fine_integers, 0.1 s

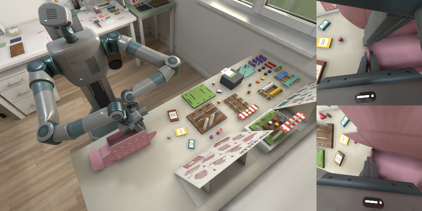R 660 103 81, 20 36 -91, 0 -93 -36, 0. L 633 108 22, 57 -4 -82, -7 -100 0, 9. Base. Camera 1110 -30 941, -53 28 -80, 54 84 -6
65985,10320,8085,-27567,548,-2767,0,63348,10752,2239,29805,-1013,9340,886,0,0,0

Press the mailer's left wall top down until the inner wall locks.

65971,10079,5311,-27920,574,-2661,0,63340,10822,2256,29804,-1022,9302,2386,9,10,5
